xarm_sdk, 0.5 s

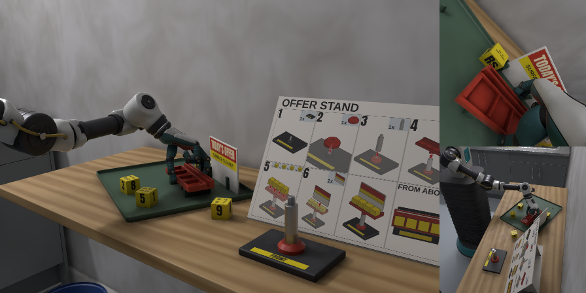R 660 -247 42, -15 -31 -94, 91 -42 0, 67, tips 15 6 124, 24 88 125, 6 88 125, -10 40 65, -21 39 59. Base. Camera -174 -1105 424, 73 64 -25, 66 -75 -4
arm.set_servo_cartesian([660.5, -247.1, 41.8, -179.8, 19.9, 65.2])
arm.set_gripper_position(595)
arm.move_thumb(15.0, 6.0, 124.2)
arm.move_index(23.7, 88.2, 125.3)
arm.move_middle(6.2, 88.2, 125.2)
arm.move_ring(-9.6, 40.2, 64.5)
arm.move_little(-21.4, 39.4, 58.5)
base.move(0.0, 0.0, 0.0)

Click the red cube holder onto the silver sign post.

arm.set_servo_cartesian([660.5, -247.3, 48.9, -179.8, 19.9, 65.2])
arm.set_gripper_position(456)
arm.move_thumb(17.0, 37.6, 120.1)
arm.move_index(22.5, 71.2, 124.3)
arm.move_middle(6.3, 72.2, 123.2)
arm.move_ring(-9.5, 40.1, 58.7)
arm.move_little(-20.8, 39.5, 53.9)
base.move(0.0, -0.1, 0.0)
